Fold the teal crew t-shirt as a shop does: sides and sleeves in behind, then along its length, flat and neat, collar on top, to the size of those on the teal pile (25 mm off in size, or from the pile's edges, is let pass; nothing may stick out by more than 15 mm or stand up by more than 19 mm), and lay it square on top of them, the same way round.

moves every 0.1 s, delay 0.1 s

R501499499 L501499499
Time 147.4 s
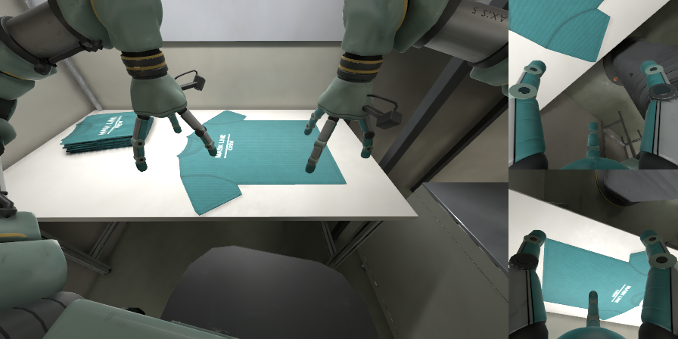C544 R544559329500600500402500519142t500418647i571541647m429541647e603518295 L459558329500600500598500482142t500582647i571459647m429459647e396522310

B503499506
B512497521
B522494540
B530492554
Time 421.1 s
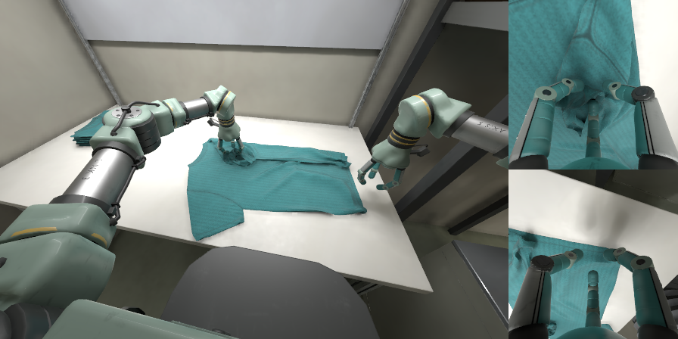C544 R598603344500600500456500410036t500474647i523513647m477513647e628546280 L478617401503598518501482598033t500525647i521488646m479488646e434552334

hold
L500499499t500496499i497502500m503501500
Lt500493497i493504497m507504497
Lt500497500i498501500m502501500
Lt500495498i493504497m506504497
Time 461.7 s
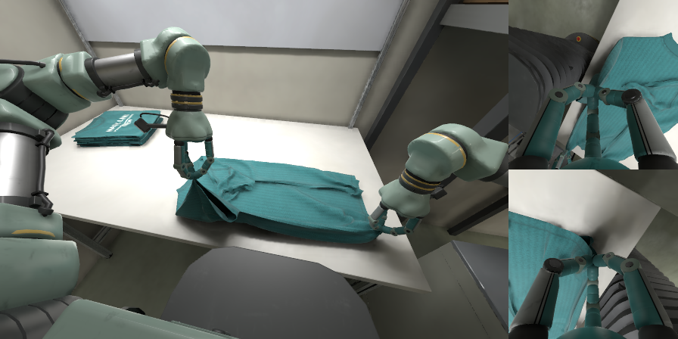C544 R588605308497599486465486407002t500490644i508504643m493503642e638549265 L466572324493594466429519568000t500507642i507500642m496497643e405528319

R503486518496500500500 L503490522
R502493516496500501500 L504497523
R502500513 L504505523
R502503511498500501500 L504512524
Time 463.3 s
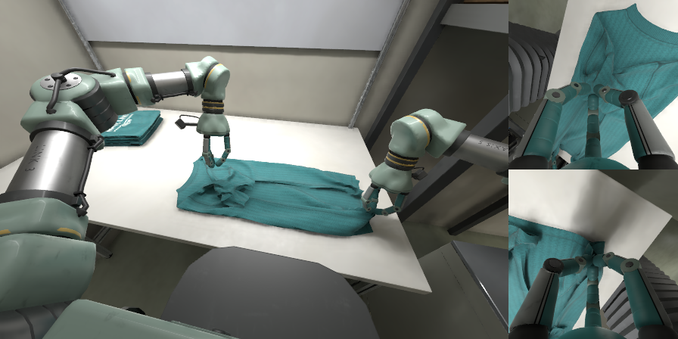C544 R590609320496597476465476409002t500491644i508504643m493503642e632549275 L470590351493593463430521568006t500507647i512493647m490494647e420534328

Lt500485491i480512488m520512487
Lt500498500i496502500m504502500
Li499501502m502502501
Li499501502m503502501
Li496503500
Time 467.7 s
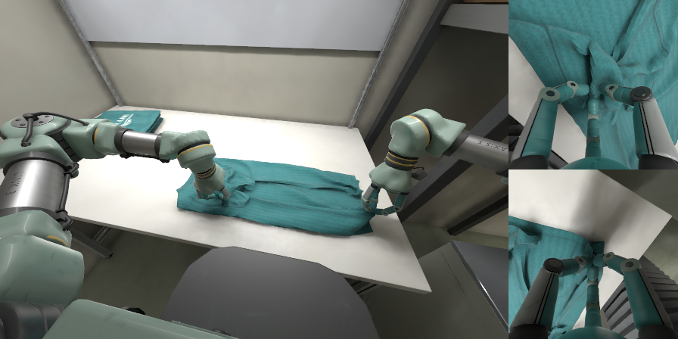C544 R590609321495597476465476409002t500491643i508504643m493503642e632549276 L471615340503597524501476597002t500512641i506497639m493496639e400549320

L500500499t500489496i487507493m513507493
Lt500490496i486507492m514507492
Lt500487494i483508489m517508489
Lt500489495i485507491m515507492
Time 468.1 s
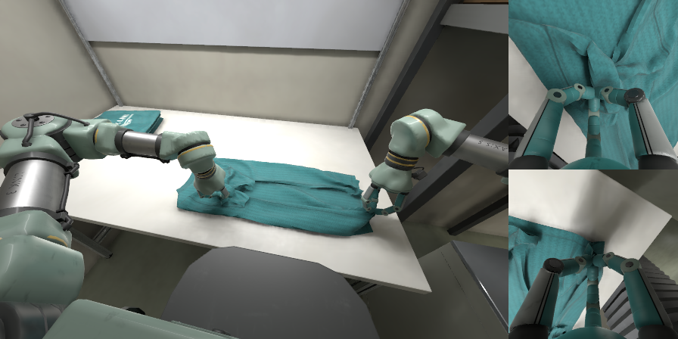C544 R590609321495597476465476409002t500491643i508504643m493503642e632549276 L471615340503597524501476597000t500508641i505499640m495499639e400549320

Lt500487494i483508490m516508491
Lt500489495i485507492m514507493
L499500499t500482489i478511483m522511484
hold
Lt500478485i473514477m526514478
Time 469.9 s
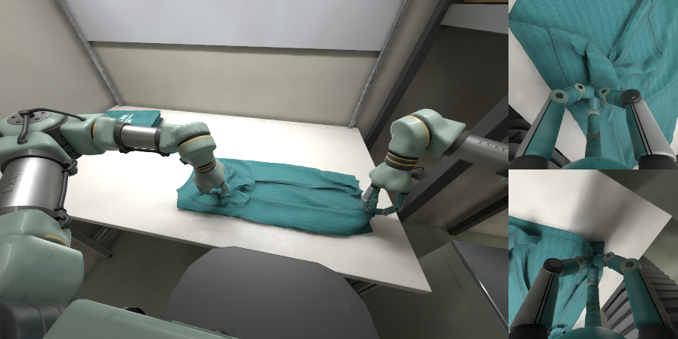C544 R591609321496597476465476409002t500491643i508504643m493503642e632549276 L471609342502598518497482598000t500507643i505499642m495498642e400546320

L501471514492494501500t500504504i503497505m496497505
L501479511494496500500t500502503i502497504m497497505
Lt500500503i501498504m498498504
L500496501t500496500i497501501m502501501
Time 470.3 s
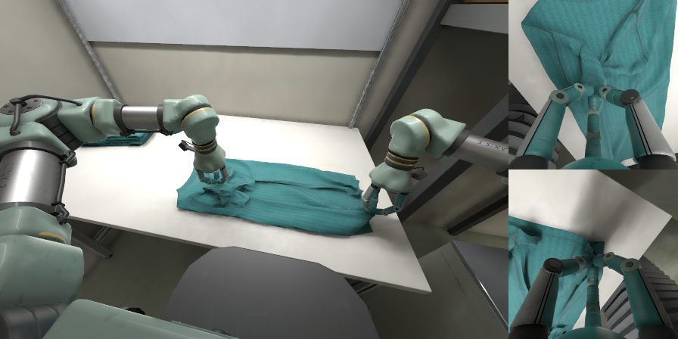C544 R590609321495597476465476409002t500491643i508504643m493503642e632549275 L471603345501599512493488599002t500510647i507496646m492496646e402541321

Lt500495500i496502500m504502500
Lt500493496i491505495m508505495
Lt500493497m508504496
Lt500495498i494504497m506503497
L500499498500499500500t500496498i495503497m505502497
L501500496498497500500t500503499i502499499m498499499
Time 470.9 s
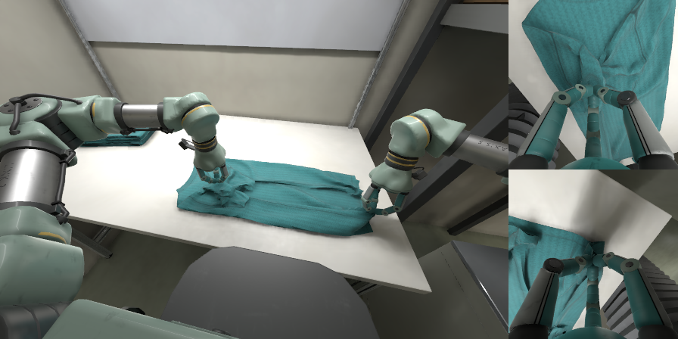C544 R590609320495597476465476409002t500491643i508504643m493503642e632549275 L471603345501599512493488599000t500507647i506496647m493496647e403541321

L503501492496494500500
L505502489493490500500t500512500i511494500m490494500
L506502487492488500500t500505500i505497500m496497500
L506502487493488500500t500511500i511494500m490494500
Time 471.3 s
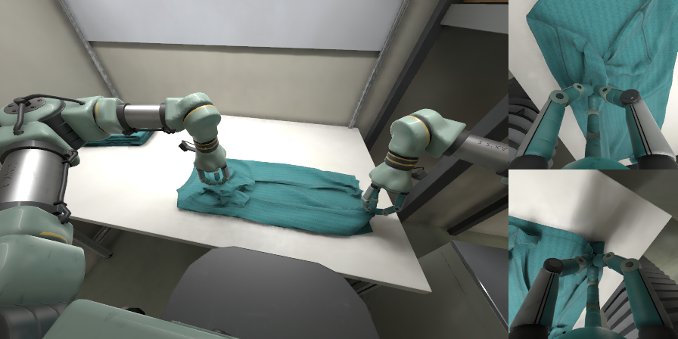C544 R591609321495597476465476409002t500491643i508504643m493503642e632549276 L473603342500600506484495598014t500516647i513493646m487493646e404542322

L505502489494491500500t500515500i514492500m486492500
Lt500519500i517490500m483490500
hold
hold
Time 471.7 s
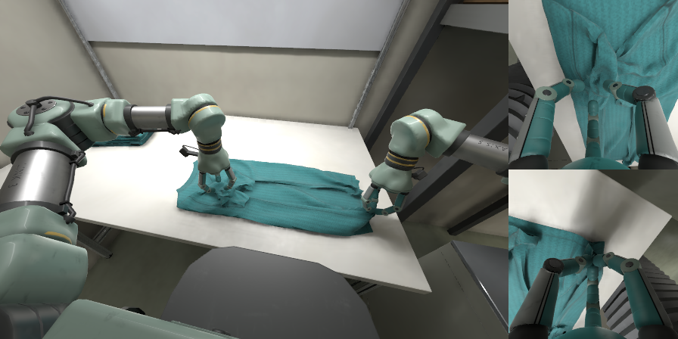C544 R590609320495597476465476409002t500491643i508504643m493503642e632549275 L474604340500600500476500597045t500532647i526485646m474485646e406544323

L500498499500499500500
hold
hold
L499499499
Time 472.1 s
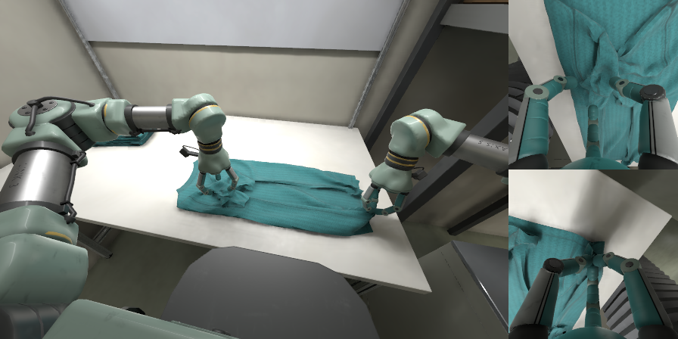C544 R590609320495597476465476409002t500491643i508504643m493503642e632549275 L474604340500600500475500597055t500536647i531482646m469482646e406544323

hold
L499500497501501500500
L500500495502503500500t500499500i499501500m501501500
L500502491505506500500t500497499i496502499m503502499
L500504487508510499500t500499500i499500500m500500501
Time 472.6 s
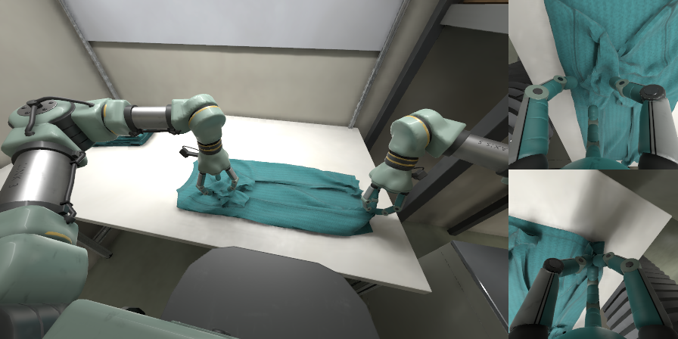C544 R590609320495597476465476409001t500491643i508504643m493503642e632549275 L474605339500600502478498597053t500535646i530483646m470483646e406544323

L500508484511513499500t500496499i495503499m505503499
L499512483513515500500t500501501i500500501m499500501
L500515484514516500500t500498499i497502499m504502499
L500517487515516500500t500490497i487507495m513507495
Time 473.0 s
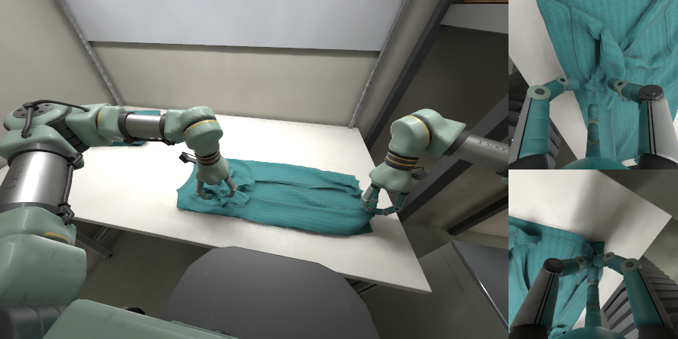C544 R590609321495597476465476409001t500491643i508504643m493503642e632549276 L474608334501599516493484599049t500533646i527484646m472484646e404545322

L500518490514516500500t500500501i500501500m501500500
L500519493513515500500t500495499i493504498m507504498
L500516495510512500500t500504502i507496503m494497503
L501512497507509500500
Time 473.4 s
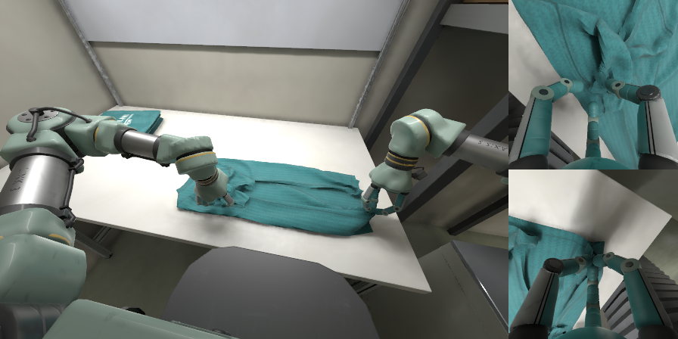C544 R590609321495597476465476409001t500491643i508504643m493503642e632549276 L474615332505595530510469595036t500528645i522488645m479487645e403548322

L501507501504505500500
L501503506i502499501
L501501509
L502500511
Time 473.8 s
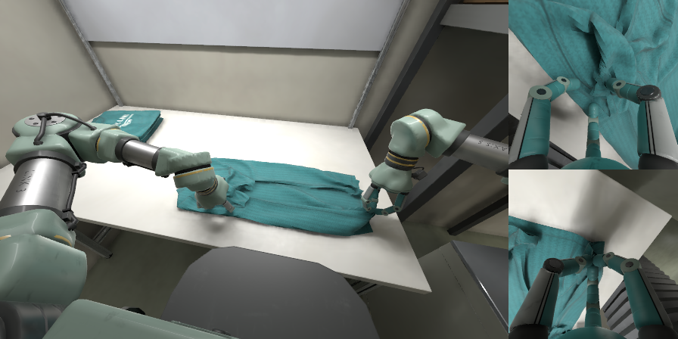C544 R590609321495597476465476409001t500491643i508504643m493503642e632549276 L475617333506594533514466593046t500531647i527484647m474485647e403550322

L502499511
L502499511
L501499508
L501499504
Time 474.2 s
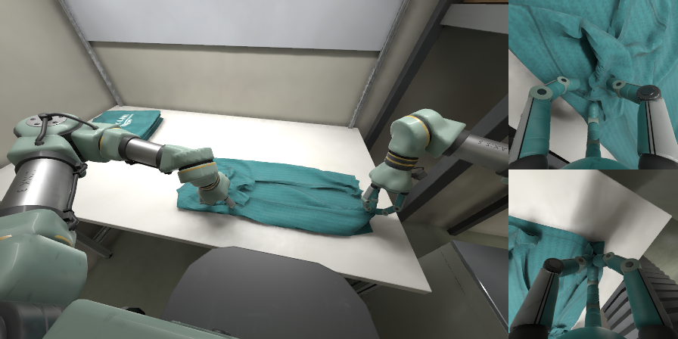C544 R590609321495597476465476409001t500491643i508504643m493503642e632549276 L475617338506594533514466593046t500531647i527485647m474485647e403550322

hold
Lt500498500i498501500m501501500
Lt500495499i493504498m507504498
Lt500487495i483510493m517510493
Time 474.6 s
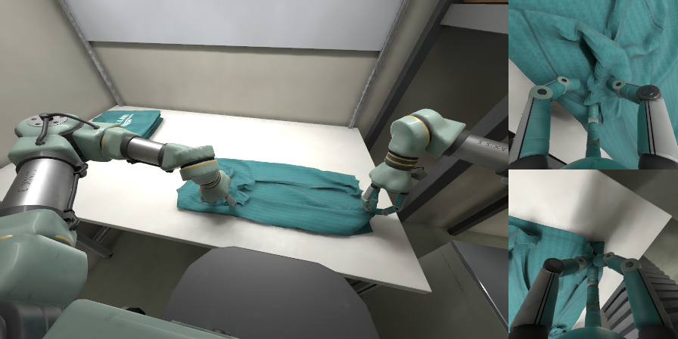C544 R590609321495597476465476409001t500491643i508504643m493503642e632549276 L476617338506594533514466593038t500528646i523487646m477487646e403550322

Rt500523484 Lt500481492i476514488m524514488
Lt500485494i482510491m518510491
Lt500489496i488507494m512507494
Lt500496500i495502499m505502499
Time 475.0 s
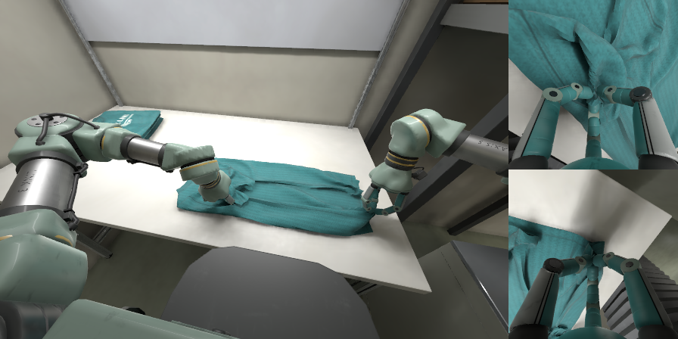C544 R590609321495597476465476409001t500491643i508504643m493503642e632549276 L476617338506594533514466593004t500513641i508496639m492497639e403550322

L500500499t500495500i494503499m506503499
Lt500494499i493503498m507503498
Lt500488495i486507492m514507492
L499500500t500489496i488506494m512506494
Lt500487493i485508491m515508491
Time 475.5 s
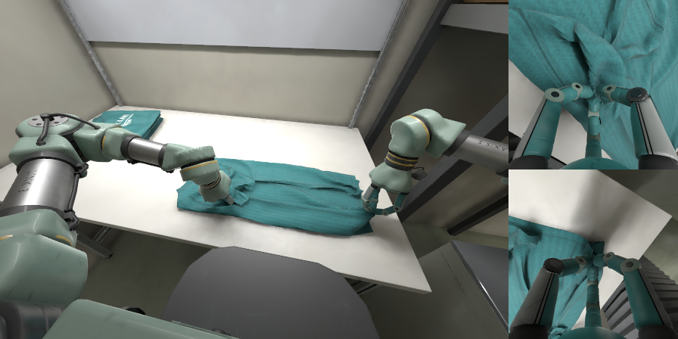C544 R590609321495597476465476409001t500491643i508504643m493503642e632549276 L476617338506594533514466593004t500512643i508496641m492496641e403550322

Lt500486493i484509490m516509490
Lt500487493i484509490m515508490
Lt500482489i479512484m521511484
Lt500476484i473515477m527515477
L500500499
Li473515476
Lt500476484
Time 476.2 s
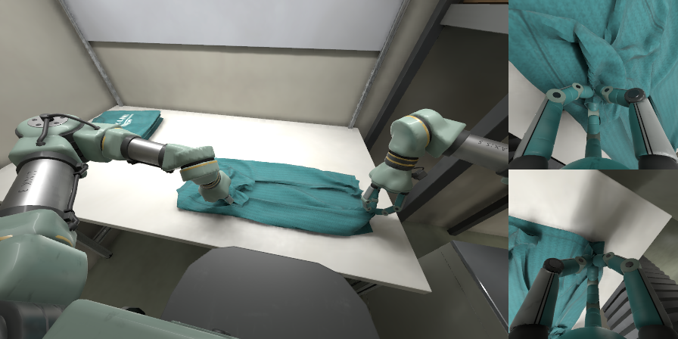C544 R590609321495597476465476409001t500491643i508504643m493503642e632549276 L476617338506594533514466593003t500512644i507496642m493496642e403550322

Lm527515476
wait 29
L500497499
L500494500498500500500
L500488501495500500500
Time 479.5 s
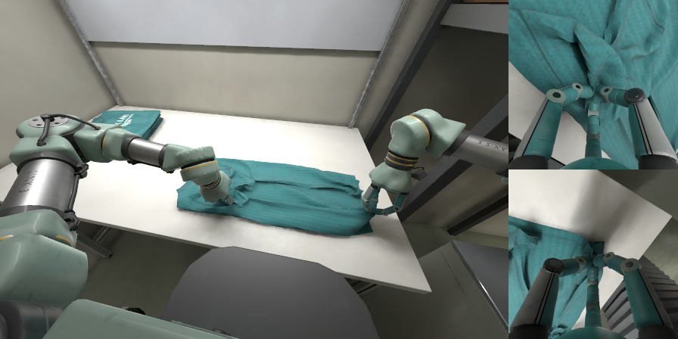C544 R590609321495597476465476409001t500491643i508504643m493503642e632549276 L476617338506594532514467593002t500511644i507496642m493496642e403550322

L499483504493499501500
L499478507490499502500
L499475509488498503500
L500474511486498503500
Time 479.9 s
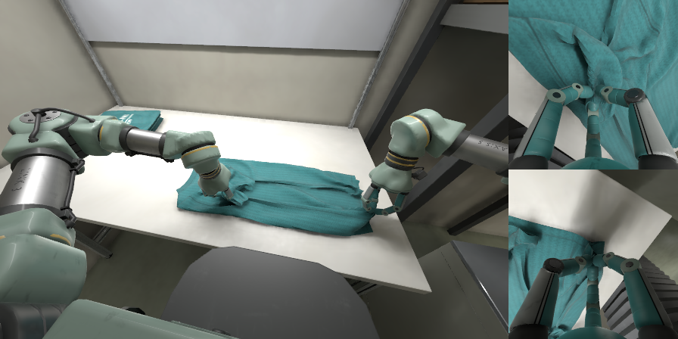C544 R591609321495597476465476409001t500491643i508504643m493503642e632549276 L475611340504597523514477596002t500511644i507496642m493496642e403546322

L500475513486498503500
L500477516485498502500
L500480517485498502500
L500482519485498502500
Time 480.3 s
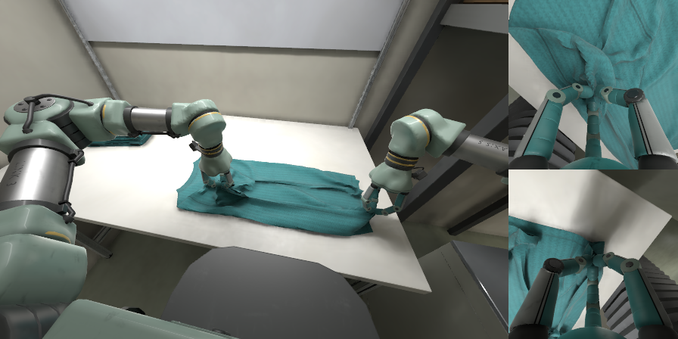C544 R590609321495597476465476409001t500491643i508504643m493503642e632549276 L475604345501600506512494599002t500511643i507496642m493496642e407541323

L500485520486499503500
L500489520488499502500i473516476
L500491518490499502500
L499495513493499501500
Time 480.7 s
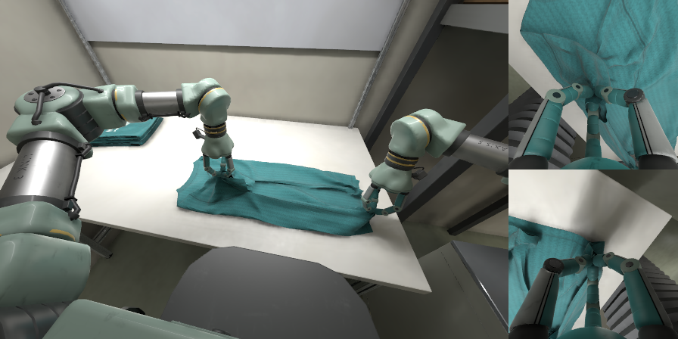C544 R590609320495597476465476409001t500491643i508504643m493503642e632549275 L475600352498599490510510599002t500510643i507496642m493496642e412538326

L499496508495499501500
hold
hold
hold
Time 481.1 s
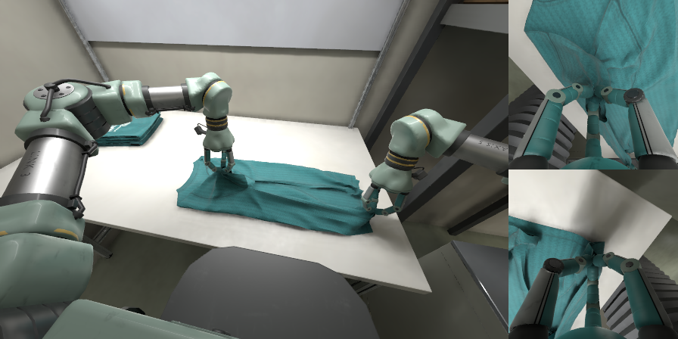C544 R590609320495597476465476409001t500491643i508504643m493503642e632549275 L475599353498599487509513599002t500510643i507496642m492496643e415537327

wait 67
Lm528516475
hold
hold
hold
hold
hold
hold
hold
hold
hold
hold
hold
hold
hold
hold
hold
hold
hold
hold
hold
hold
hold
hold
hold
hold
hold
hold
hold
hold
hold
hold
hold
hold
hold
hold
hold
R500500500 L500501501499501501500
R500501502499500500500 L500504503498501501500
R501504506498500500500 L501509506495501501500
R502506509497500500500 L502514509493500501500
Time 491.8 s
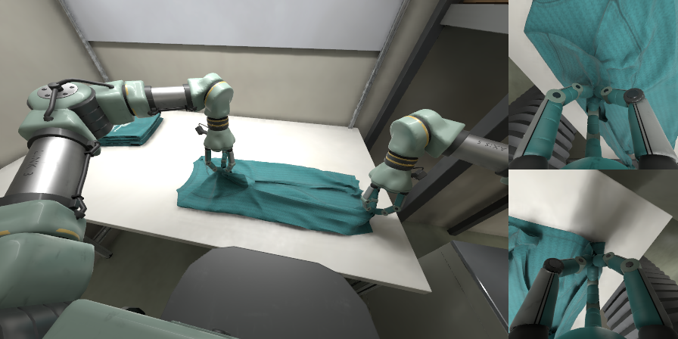C544 R591610322495597475465475410001t500491643i508504643m493503642e631549276 L475601355497599483510517598002t500510643i507496642m492496643e416538328

R502509512497500501500 L502518511491500502500
R502511513496500501500 L503521512490500502500
R503513513496500501500 L503522512489500502500
R503513512496500500500 L503523511489500502500
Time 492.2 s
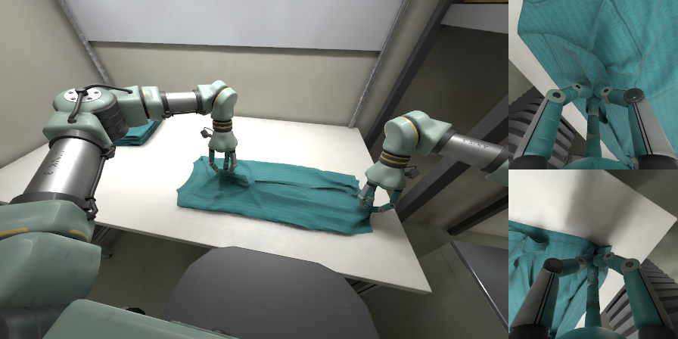C544 R591613325494596471466471411001t500491643i508504643m493503642e628550280 L476608358495596473510527596002t500510643i507496642m493496643e424542331

R503513511497500500500 L502522509490500502500
R502512509497500500500 L502521507491500502500
R501510507 L501516505493500502500
R500507504498500501500i472485475m527485476 L501511502495500501500i473516477m528516475
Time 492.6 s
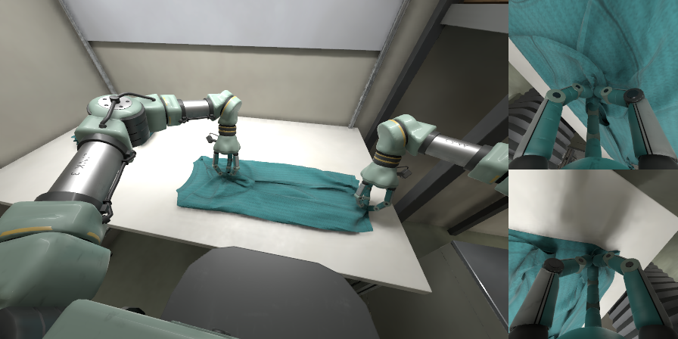C544 R592618329494594467466467412001t500491643i508504643m493503642e625552284 L477615361493592462509539592002t500510643i507496642m493496643e432546333

Rt500515490i480489484m519489485 L500505501t500486491i481511486m520511484
Rt500499499i497499498m502500499 Lt500502500i499501499m502501498
R500499499t500487503i511507503m488508504 L499500499t500514503i513493504m488493503
Rt500485504i513509504m486509505 Lt500516504i515491505m485491504
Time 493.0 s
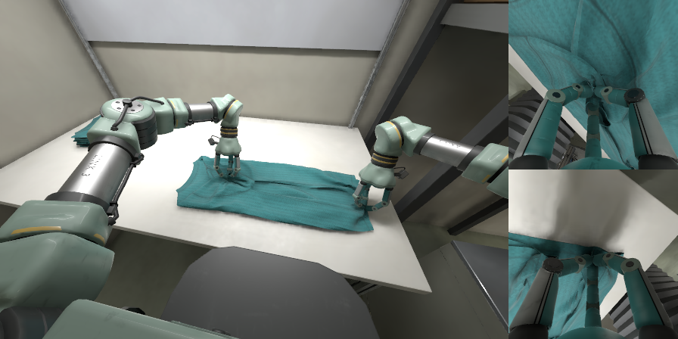C544 R592619330493594466466466412013t500484645i512506644m488506644e625553285 L477616361492591460509540591014t500517645i512493644m488493644e434547334

Rt500486503i514509504m484510504 Lt500514504i515491505m485491504
Rt500495501i507504502m493504502 Lt500505502i507496502m493496502
Ri502501500m498501500 Lt500501500i502499500
Lt500499500
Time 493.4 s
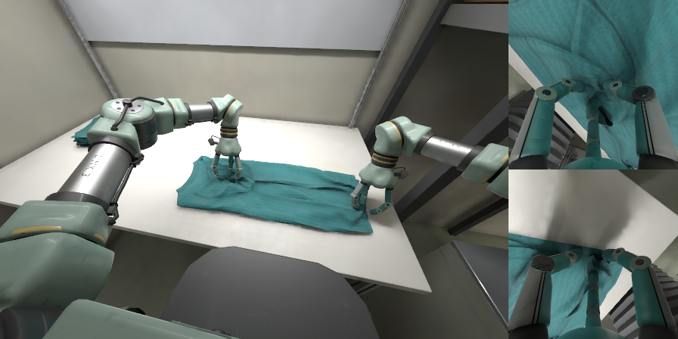C544 R593619330493594466466466412033t500475647i521512647m479512646e625553285 L477617361492592460509540591034t500525647i522488647m478487647e434547334

Ri499500500
Lt500499500
Rm501500500
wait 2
R499496499502500499500t500497500i503502500m497502500 L500496499501500500500t500503500i502498500m498499500
R500493500503500498500 L500493500502499500500
R500486500507500498500t500497500 L500487502505498499500i502499500
R502481500509500498500i502501500 L501482503508497499500
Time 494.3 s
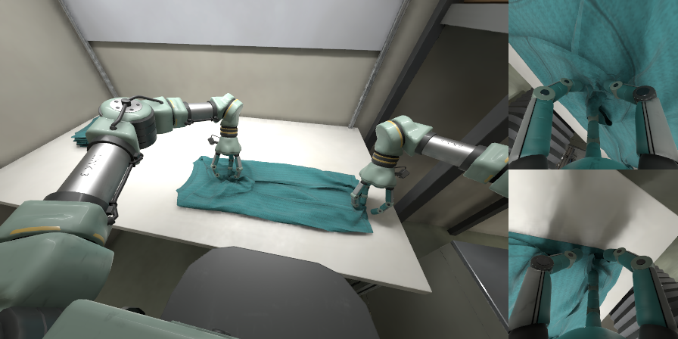C544 R593617330495595469465469411039t500473647i523514647m477514646e625552284 L477615362493592462508538592039t500528647i523486647m476487647e433546333

R502477498512500498500 L502478505511497499500
R503475496513500498500 L504475506513497498500
R503476493514500497500 L505474506514497498500
R504477491514500497500 L506474506514497498500
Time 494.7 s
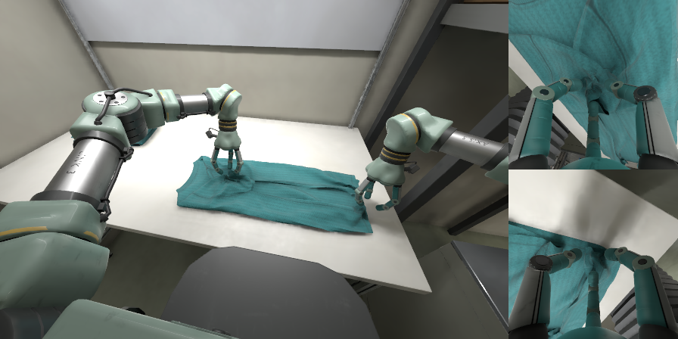C544 R594610330497598483465483408040t500472647i524514647m476514647e630549278 L479608364496597475505525597039t500528647i524486647m476486647e429542332

R504479489513500497500 L507476505513496498500
R504482487512500498500 L507478505511497499500
R503486488509500498500 L505483503509498499500
R502490491506500499500 L503487502506498499500
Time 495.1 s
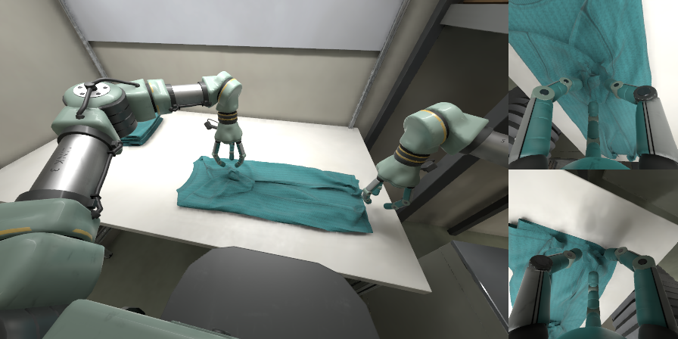C544 R596604326500600498464499407040t500472647i524514647m476514647e635547270 L481600367498599489502511599039t500528647i524486647m476486647e426538331

R500494495
R499497497501500500500 L500496500
hold
L500499499
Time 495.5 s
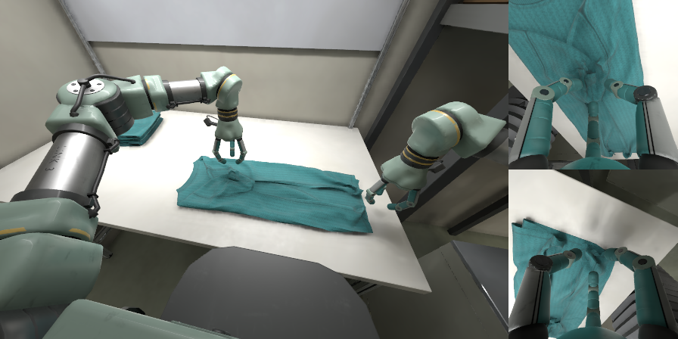C544 R596603325500600500464500407040t500472647i524514647m476514647e636547268 L481599367498600491501509600039t500528647i524486647m476486647e426537330

hold
hold
B500503499
B498511494
B496523488
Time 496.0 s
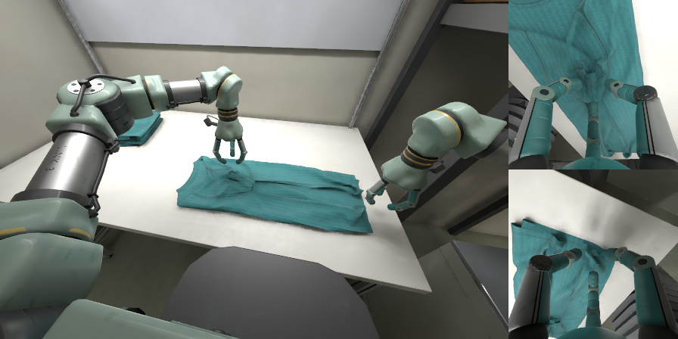C544 R595603325500600500464500407040t500472647i524514647m476514647e635547268 L481599367498600491501509600039t500528647i524486647m476486647e424537330

B495536481
B494547476
B492556471
B491563467
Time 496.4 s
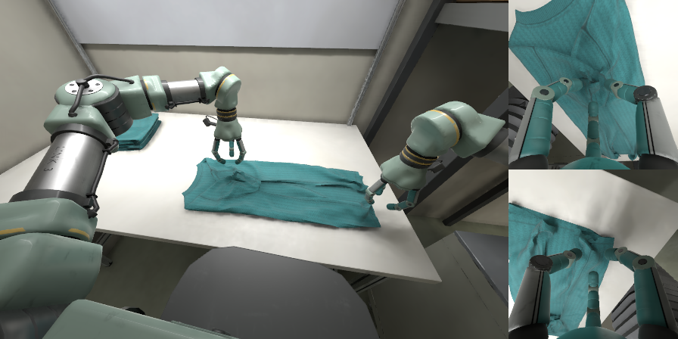C544 R595603326500600500465500406040t500472647i524514647m476514647e636546268 L481599367498600491501509600039t500528647i524486647m476486647e424537330

B491568465
B491569464
B491568465
B492564466
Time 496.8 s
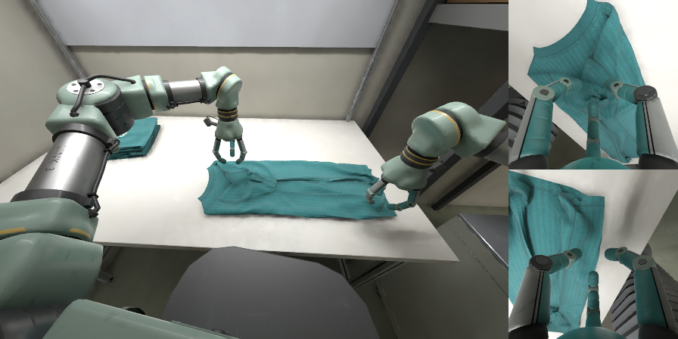C544 R596603326500600500464500407040t500472647i524514647m476514647e640547270 L482599367499600491501509600039t500528647i524486647m476486647e428537330

B493558469
B494549474
B494539480
B496528486
